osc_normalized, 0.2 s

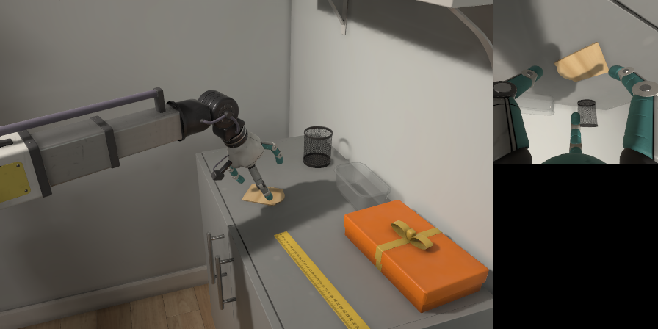R 308 -740 865, 16 -45 -88, 97 -8 22, 110, tips 0 -63 146, 55 31 147, -55 32 147. Camera -597 -445 1430, 84 -24 -48, -29 -96 -3

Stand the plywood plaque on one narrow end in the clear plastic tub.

[0.019, -0.015, -0.060, 0.138, 0.054, 0.000, -0.56, 0.000, 0.000, 0.000, 0.000, 0.000, 0.000, 0.000, 0.000, 0.000]
